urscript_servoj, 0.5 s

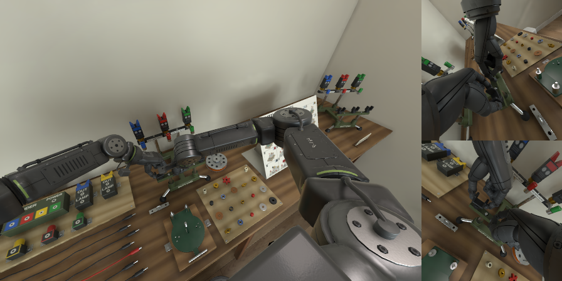R joints 78 44 -95 116 53 -72 81, 474 -113 964, -23 8 -97, 97 -1 -23, 0, tips 28 66 79, 23 84 104, 5 33 54, -8 32 49, -18 31 46. L joints 85 16 -103 72 119 -47 -42, 527 -50 971, -11 0 -99, -7 100 0, 14, tips 13 -21 104, 13 -59 105, 5 -38 53, -8 -35 48, -18 -34 43. Torso joints 799. Base. Head -30 43. Camera 125 -43 1475, 63 -37 -68, -51 -86 0
servoj([1.3534, 0.7759, -1.6515, 2.0210, 0.9281, -1.2647, 1.4063]) # right
rq_move(255) # right
set_thumb([0.028, 0.066, 0.079]) # right
set_index([0.023, 0.084, 0.104]) # right
set_middle([0.005, 0.033, 0.054]) # right
set_ring([-0.008, 0.032, 0.049]) # right
set_little([-0.018, 0.031, 0.046]) # right
servoj([1.4769, 0.2788, -1.7980, 1.2581, 2.0814, -0.8290, -0.7382]) # left
rq_move(209) # left
set_thumb([0.013, -0.021, 0.104]) # left
set_index([0.013, -0.059, 0.105]) # left
set_middle([0.005, -0.038, 0.053]) # left
set_ring([-0.008, -0.035, 0.048]) # left
set_little([-0.018, -0.034, 0.043]) # left
set_torso([0.799])
set_base([0.000, 0.000, 0.0000])
set_head([-0.5307, 0.7517])

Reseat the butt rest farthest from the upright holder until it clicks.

servoj([1.4937, 0.6804, -1.7619, 1.8584, 1.2407, -1.2810, 1.3210]) # right
set_thumb([0.028, 0.066, 0.080]) # right
set_index([0.024, 0.090, 0.103]) # right
set_middle([0.004, 0.033, 0.054]) # right
set_ring([-0.008, 0.032, 0.050]) # right
set_little([-0.018, 0.032, 0.046]) # right
servoj([1.4748, 0.2781, -1.7992, 1.2571, 2.0800, -0.8263, -0.7377]) # left
rq_move(255) # left
set_thumb([0.018, -0.059, 0.085]) # left
set_index([0.020, -0.021, 0.085]) # left
set_ring([-0.008, -0.035, 0.047]) # left
set_torso([0.802])
set_head([-0.5296, 0.7517])
